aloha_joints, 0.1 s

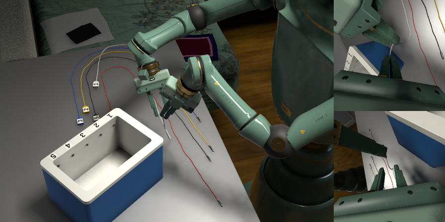R joints 50 38 -41 89 118 -101 172, 504 -160 140, -3 61 -79, 95 -23 -21, 25. L joints 58 -8 -56 85 64 -114 149, 511 -116 172, 40 -25 -88, -64 61 -46, 5. Torso joints 347. Camera 978 896 1302, -30 -64 -71, -91 42 0
[1.006, -0.133, -0.978, 1.476, 1.109, -1.985, 2.601, 0.04, 0.874, 0.655, -0.709, 1.562, 2.055, -1.762, 3.010, 0.23, 0.347]

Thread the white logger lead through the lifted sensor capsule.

[1.006, -0.132, -0.978, 1.475, 1.108, -1.982, 2.599, 0.00, 0.924, 0.656, -0.783, 1.556, 2.052, -1.701, 3.009, 0.23, 0.348]
